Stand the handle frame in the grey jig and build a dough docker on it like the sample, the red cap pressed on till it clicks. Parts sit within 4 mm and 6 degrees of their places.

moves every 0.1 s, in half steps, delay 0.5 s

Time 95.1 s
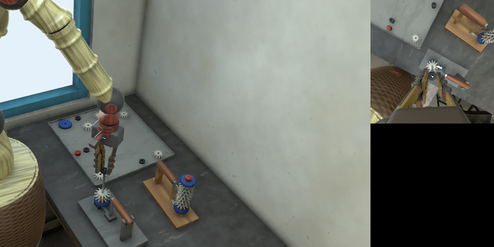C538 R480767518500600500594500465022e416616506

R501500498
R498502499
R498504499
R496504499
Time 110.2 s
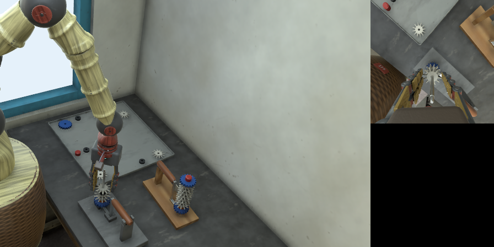C538 R480789518500600500599500488053e434626509

hold
hold
R498474506
R498454516
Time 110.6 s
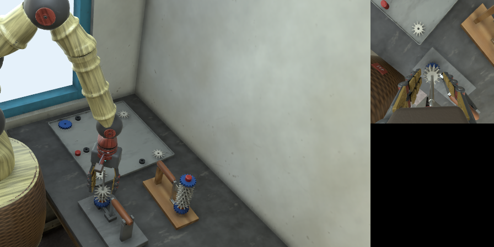C538 R480790518499600500599501488065e435627509

R500452544
R500470573500500500469
R489494595500506500500
R474514599500512500500
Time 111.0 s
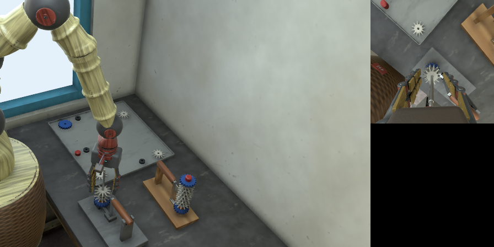C538 R480791518499600500599501488065e436627509

R459526596500516500500
R453528594503516500500
R451530593503516500500e512520562
R453532591503516500500e512524567
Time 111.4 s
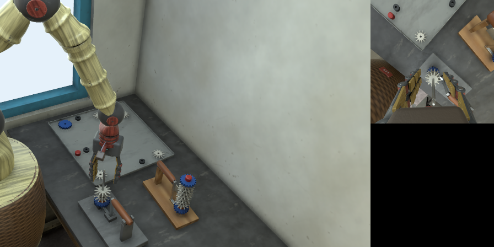C538 R480783526500600500599500488064e429624512

R456532594504516501500e508526569
R456532594503516502500e503530568
R456530594503516500500e499532570
R454532593503516500500e495534573
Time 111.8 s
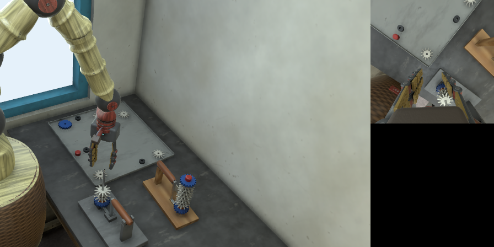C538 R474787547500600499598499478051e429626523

R454530593503514500500e494536571
R458530588503512502500e495536570
R467534567
R478534541
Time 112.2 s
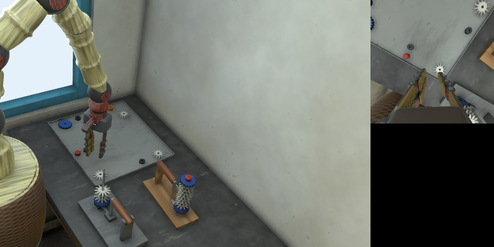C538 R464794567500600499594500467034e430631537

R488522516
hold
R500498497
hold
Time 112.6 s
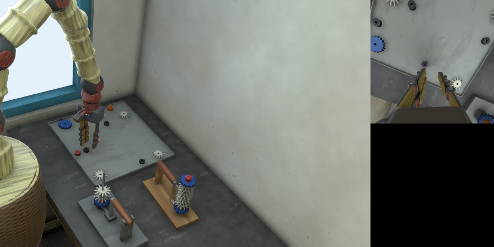C538 R455801587501600499591499458034e428637552

hold
hold
R501514498
R502528497
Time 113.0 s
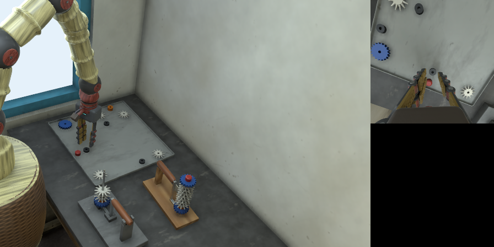C538 R452806593500600500590500457034e428641557

R501536496
R501532496
R499524494
R500514497
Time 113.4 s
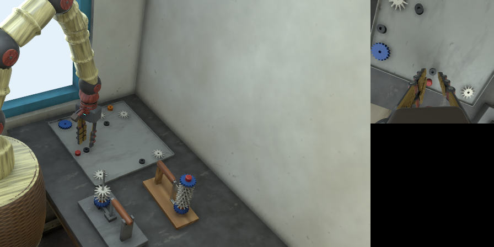C538 R452806593500600500590500457034e428641557

hold
hold
hold
R500500497500500500466
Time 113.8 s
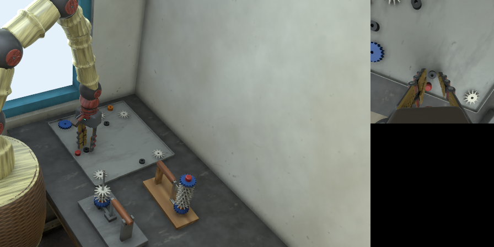C538 R453813593499600500590501457034e431646561

hold
hold
hold
hold
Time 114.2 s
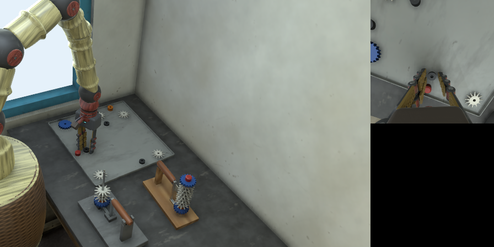C538 R453815592500600500590500457034e432648562

hold
hold
hold
hold
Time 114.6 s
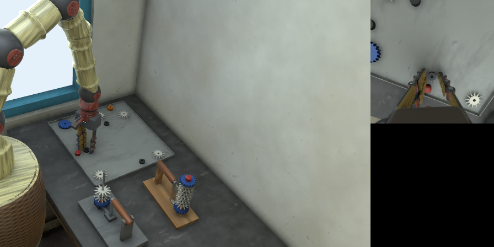C538 R453815592500600500590500457033e432648562

hold
hold
hold
R501472496
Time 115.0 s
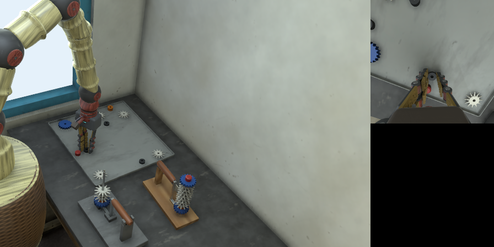C538 R453816592500600500590500457023e432648562

R504444488
R517426463
R528428432
R536434418500498500500
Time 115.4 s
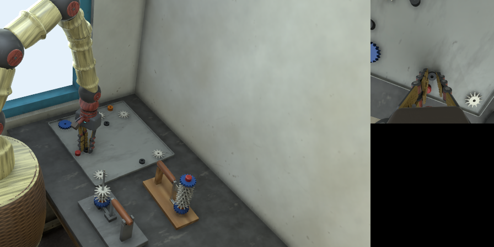C538 R453816592500600500590500457022e432648562

R540436416498496499500
R539438417497496500500
R539438417497496500500
R538438414498496499500
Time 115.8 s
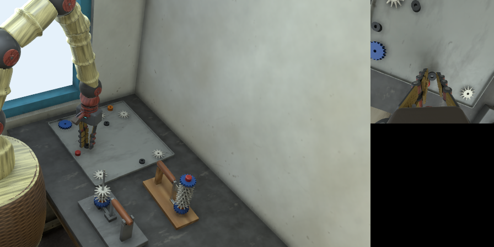C538 R454807590500600500590500457022e430641555

R537438413498496499500
R538436414498494499500
R538438414
R540438416497496500500
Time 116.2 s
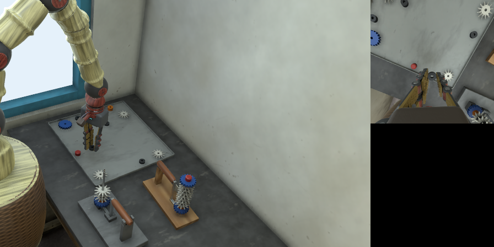C538 R461795575500600501591500459022e428631539

R540438416497496500500
R540438416
R539438417
R531448431
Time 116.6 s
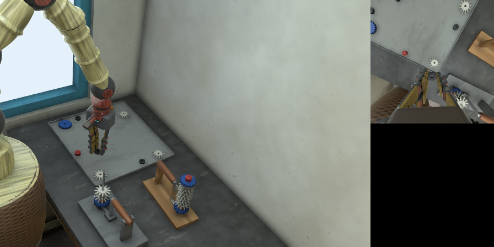C538 R469783557500600501592501461022e424623524

R524460448
R514478470
hold
hold
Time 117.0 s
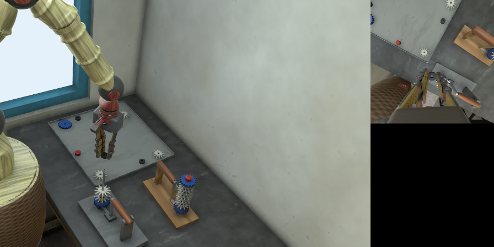C538 R477770540500600501593501464022e417618512

hold
hold
hold
hold
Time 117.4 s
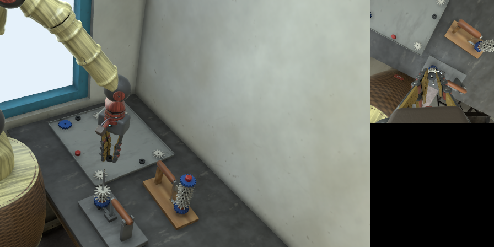C538 R483761527500600501593500464022e413616507

hold
hold
hold
hold
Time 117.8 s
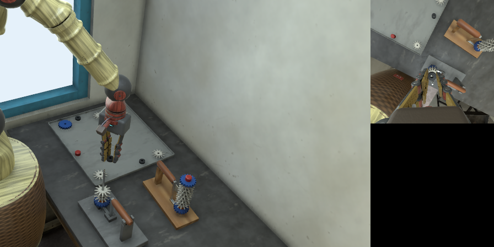C538 R483760527500600500593500464022e414616507

R491498479
R484498460
R482502453
R483508461
R491516479
R497520493
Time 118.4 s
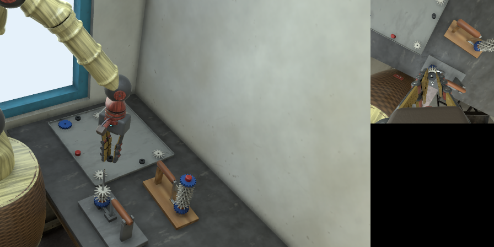C538 R483760527500600500593500464022e414616507

R498518499
R498514499
R498506499
R497504498
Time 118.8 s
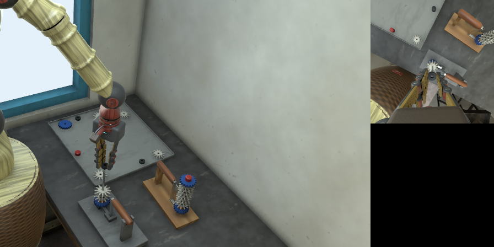C538 R480762518500600500593500464022e411615505

R498502499
R498504499
hold
hold
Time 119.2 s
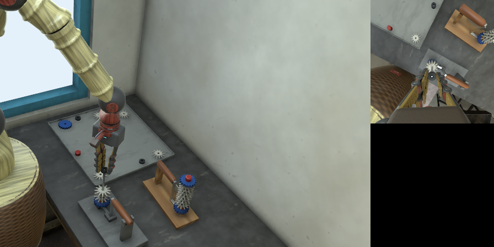C538 R480766518500600500593500464022e414616505

hold
hold
hold
R498520499
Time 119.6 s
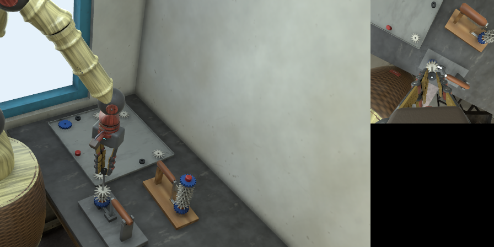C538 R480767518500600500593500464022e415617506

R498544499
R498562499
R500564500
R496560499
R497550498
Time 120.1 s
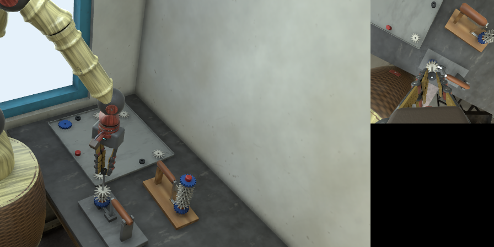C538 R480768518500600500593500464022e415617506

R497536498
R497524498501500498511
R497510500
hold
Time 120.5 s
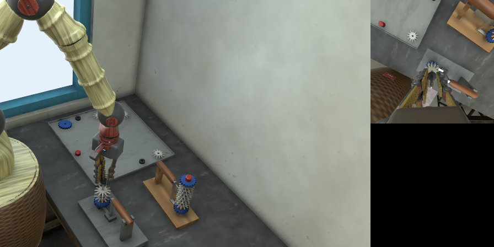C538 R481781518499600500593500464022e426621508

hold
hold
hold
hold
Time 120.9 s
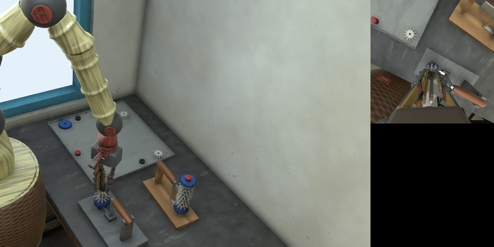C538 R480789518500600500593500464022e433626509

hold
hold
hold
R500474503
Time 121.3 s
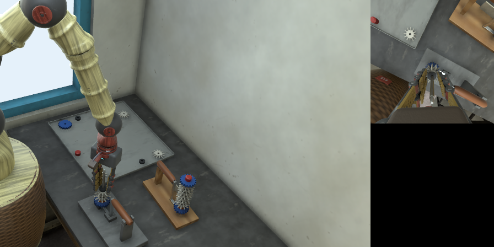C538 R480789518500600500593500464033e434626509

R505454513
R513452544
R520470575499500502531
R520490600
R510506607500502500500
R500514608
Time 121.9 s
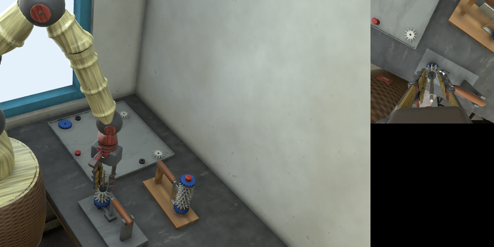C538 R480787518500600500593500464033e432625509

R496516607503504500500
R497516608
R497518608503504500500
R497518608503504500500
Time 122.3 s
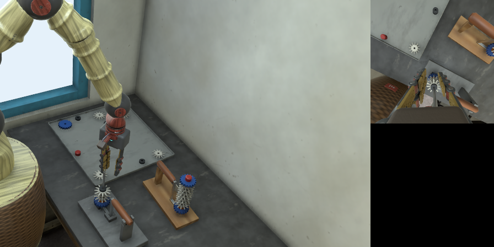C538 R484781535500600499593500464033e430624514

R497520608502504501500
R499518609502504501500
R499518609503504500500
R499518609
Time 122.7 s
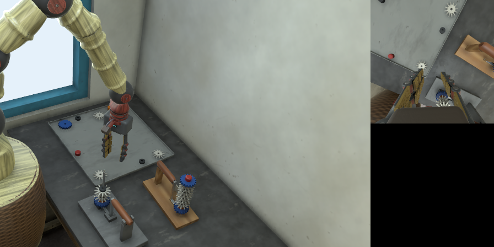C538 R484785558500600499593499462054e434628526

R498518606503504500500
R498518606
R498518606503504500500
R500518608
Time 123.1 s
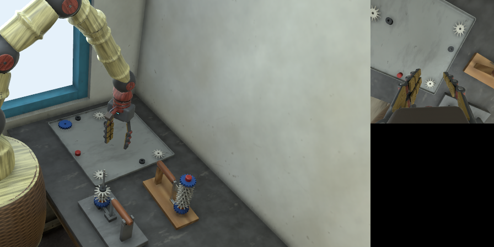C538 R484789581500600499591499459064e437634540

R500518608503504500500
R500518608
R500518608503504500500
R498518606
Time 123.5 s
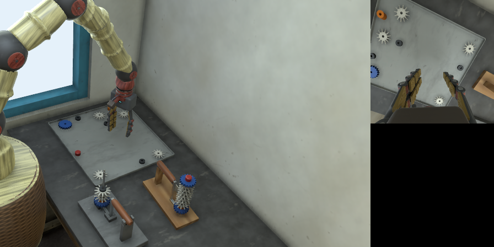C538 R484793602500600499590499457064e438642553

R500516608503504500500
R499516605
R500518600
R499524578
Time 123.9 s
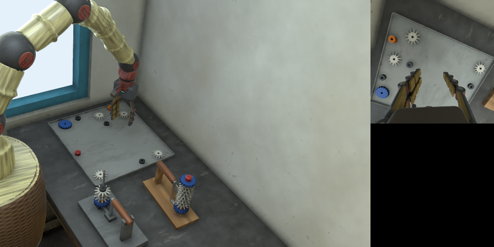C538 R484797625500600499589499455064e439651567

R499528550
R499516522
R500502503
hold
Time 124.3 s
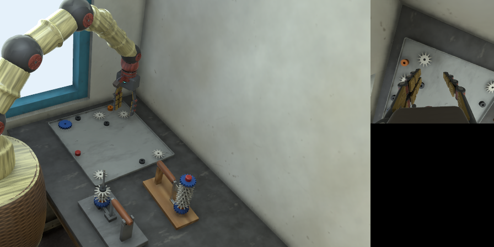C538 R483802651500600499588499453064e439664579

hold
hold
hold
R498514496
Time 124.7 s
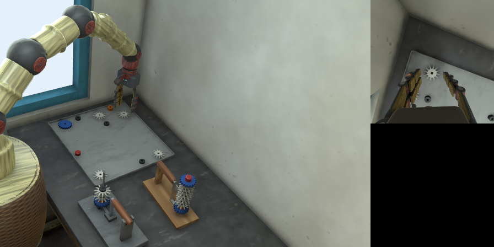C538 R483807660500600499588499453064e440674586

R495530494500498500500
R495538494
R498530496
R498522496
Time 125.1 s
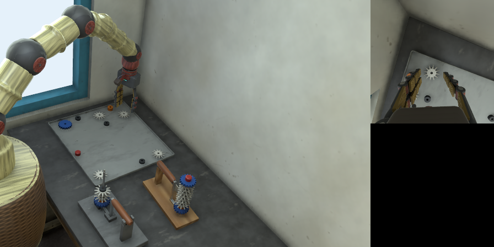C538 R483806660500600500588500453064e440674586

R499514494
R500504497
hold
hold
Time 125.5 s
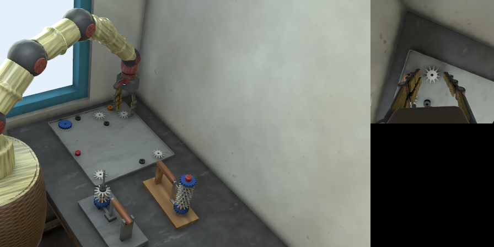C538 R483813660500600500589500454064e440678587

R500500497500500500490
R500500497500500500490
R500500497500500500490
hold
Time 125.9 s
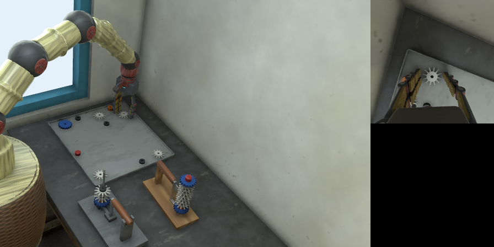C538 R483816660500600500589500454064e441680588

R500500497500500500460
R500502497500500500460
R498502496499500502490
R498502496499500502490
R498502496500500500490
hold
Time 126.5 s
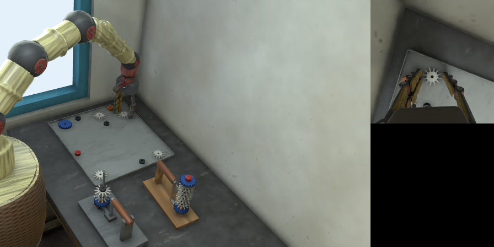C538 R483815660500600501589500454058e441680588

hold
hold
hold
hold
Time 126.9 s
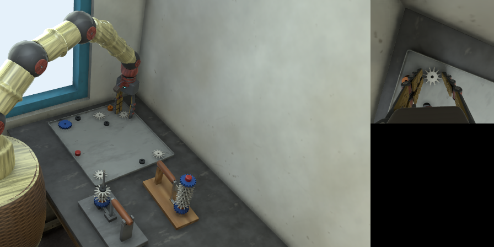C538 R483815660500600500589500454055e441680588

R499474487
R498448474
R500432444
R496438409
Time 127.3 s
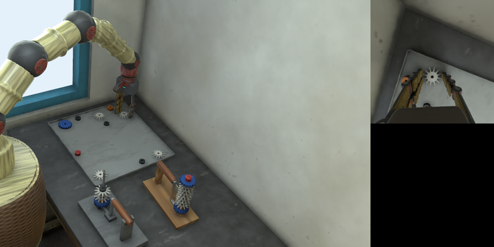C538 R483815660500600501589500454054e441680588

R497448390499496502500
R498454388499492502500
R498460391497488500500
R498460391497488500500
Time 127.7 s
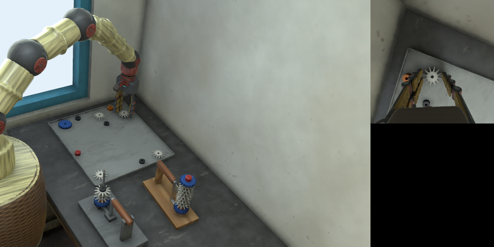C538 R483811658500600501589500454053e440675586

R498458391497488500500
R498458388497488500500
R498456388497486500500
R498456388499486502500
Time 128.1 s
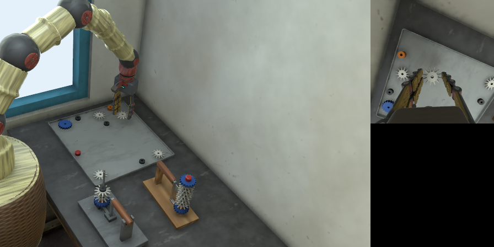C538 R482800638500600502590501456053e439658573

R500456390499488502500
R498458388497488500500
R498458388497488500500
R498458391497488500500
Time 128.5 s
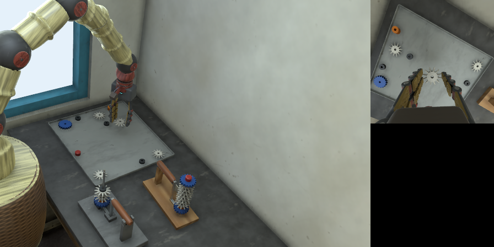C538 R482793616500600501593500464053e437645560

R498458391498488499500
R500458390498486499500
R500458390499486502500
R500458390499486502500
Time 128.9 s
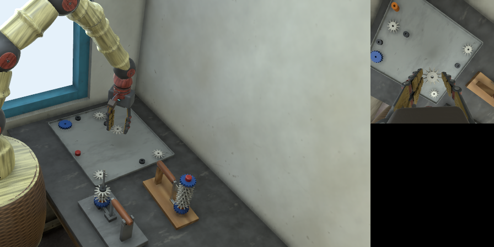C538 R482785596500600501596500472053e433634544

R500458390
R500458390
R500458390
R499458394
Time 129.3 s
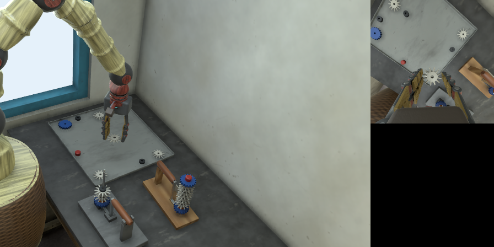C538 R481777573501600501598500480053e427626529

R500464410
R500472431
R500484461
hold
